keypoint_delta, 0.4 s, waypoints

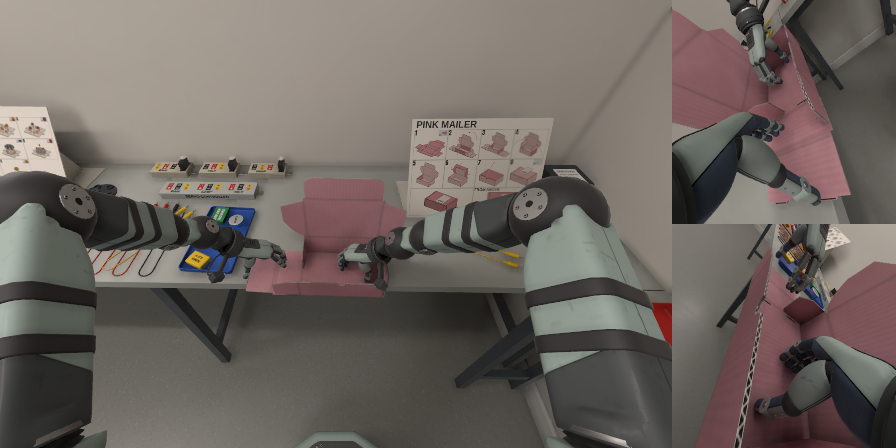R 50 633 410, 0 100 1, -85 -1 52, 58, tips 13 2 104, 18 74 105, 4 72 104, -10 73 102. L -185 609 403, -1 100 0, -92 -1 -39, 81, tips 12 11 103, 18 -89 104, 3 -90 105, -11 -91 102. Base. Head 0 47. Camera 1447, 0 73 68, 100 0 0

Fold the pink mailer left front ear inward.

R502514498488499507514500491t500509501i500496501m500499501r500500500 L454504410523507509514491505t500500500i500500500m500500500r501501501 B500500500
